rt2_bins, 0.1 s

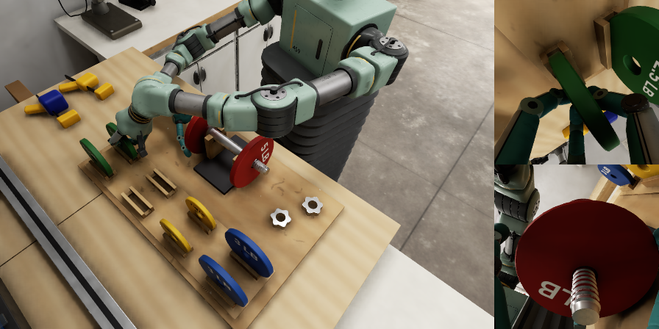R 484 37 114, -26 97 4, -1 4 -100, 142, tips 0 -89 142, 79 53 138, -79 52 138. L 695 -79 81, 38 -44 -81, 90 38 21, 15, tips 0 21 147, 10 -6 147, -12 -7 147. Base. Camera 720 584 738, -33 -49 -81, -83 55 1

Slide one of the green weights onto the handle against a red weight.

0 131 116 128 128 128 128 0 128 135 132 126 125 130 133 123 132 128 128 128 128 128 128 255 128 128 128 127 129 128 129 129 128 128 128 128
